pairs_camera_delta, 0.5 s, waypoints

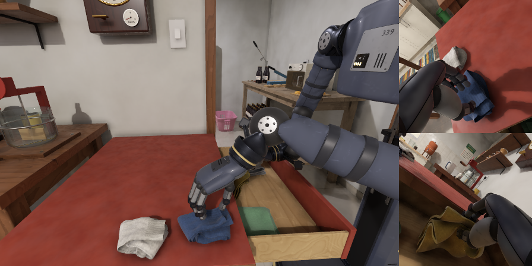R 148 141 701, -68 69 23, -73 -63 -27, 9, tips 16 35 124, 22 59 126, 4 58 126, -12 52 121, -27 53 109. L 30 168 422, 2 94 35, 100 -2 2, 29, tips 15 -25 124, 21 -69 125, 4 -69 125, -12 -69 122, -27 -71 109. Base. Camera 1161, -3 -94 -35

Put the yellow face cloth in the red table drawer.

R: position x=+32 y=+16 z=+6 rotation rx=+0.1 ry=+2.2 rz=-6.0 grip=-8 thumb thumb_x=+2 thumb_y=+22 thumb_z=-8 index index_x=-2 index_y=-14 index_z=-5 middle middle_x=+0 middle_y=-6 middle_z=-3 ring ring_x=+0 ring_y=-1 ring_z=+0 little little_x=+0 little_y=+0 little_z=+0 | L: position x=+0 y=+0 z=+0 grip=+1 thumb thumb_x=+0 thumb_y=+0 thumb_z=+0 index index_x=+0 index_y=+0 index_z=+0 middle middle_x=+0 middle_y=+0 middle_z=+0 ring ring_x=+0 ring_y=+0 ring_z=+0 little little_x=+0 little_y=+0 little_z=+0 | base forward=+0 left=+0 turn_left=+0.0
